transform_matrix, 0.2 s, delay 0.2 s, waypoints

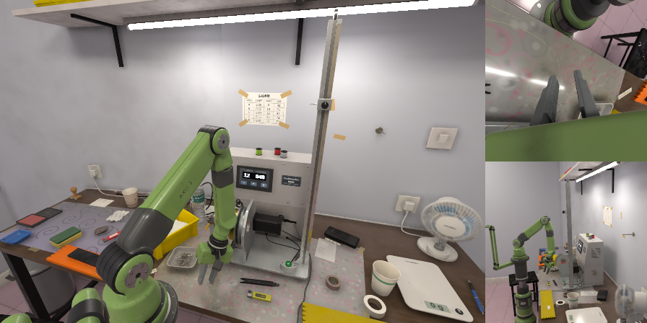R 190 124 29, -36 -2 -93, -93 8 35, 28. Camera 45 -399 666, 45 82 -36, 88 -48 0
matrix: -0.068 -0.931 -0.357 0.190 -0.996 0.082 -0.024 0.124 0.052 0.354 -0.934 0.029; gripper: 0.028

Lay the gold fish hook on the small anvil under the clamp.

matrix: -0.375 -0.874 -0.310 0.200 -0.925 0.333 0.181 0.144 -0.055 0.355 -0.933 0.029
